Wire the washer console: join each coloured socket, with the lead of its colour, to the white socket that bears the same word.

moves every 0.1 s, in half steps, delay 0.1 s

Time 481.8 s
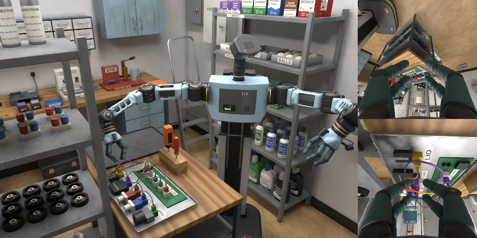C524 R423694560532584456580500559020t519482631i519518631m481518631r481482631e454635642 L628654491447584511485504401032t519524631i519476631m481476631r481524631e675624558

R494418514
R494420512
R496432510
R498448508
R500470506
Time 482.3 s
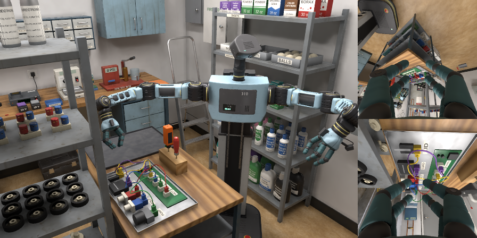C524 R420675562532584456580500559020t519482631i519518631m481518631r481482631e454633644 L628654491447584511485504401032t519524631i519476631m481476631r481524631e675624558

hold
hold
hold
hold
hold
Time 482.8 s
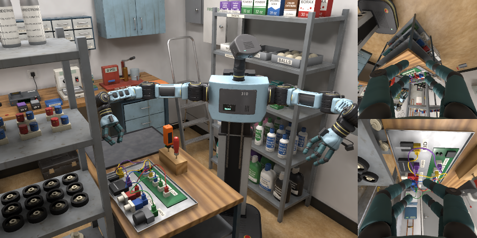C524 R420671563533584456580500560020t519482631i519518631m481518631r481482631e454633644 L628654491447584511485504401032t519524631i519476631m481476631r481524631e675624558

hold
hold
hold
hold
hold
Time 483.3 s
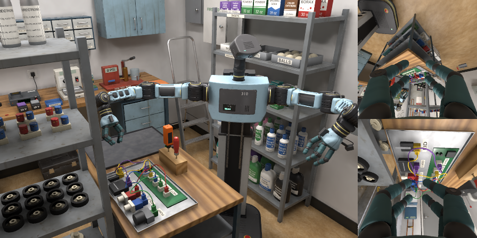C524 R420671563533584456580500560020t519482631i519518631m481518631r481482631e454633644 L628654491447584511485504401032t519524631i519476631m481476631r481524631e675624558

done
